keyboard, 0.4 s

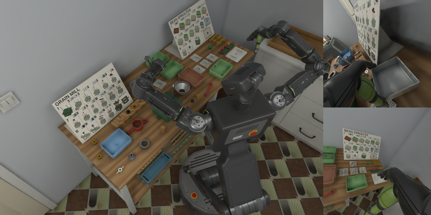R 535 971 1161, -25 97 -4, -13 0 99, 96, tips 15 -12 123, 21 106 124, 4 106 125, -13 107 122, -28 104 102. L -135 1218 1033, -8 99 15, 80 -3 61, 96, tips 13 9 124, 25 -104 124, 6 -103 125, -9 -41 57, -21 -40 52. Base. Camera 1287, -1 81 59, 100 1 0

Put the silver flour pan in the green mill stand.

L> r3 x13 thumb 1 1 1 index -1 1 0 ring -1 -2 -1 little -1 -2 -2
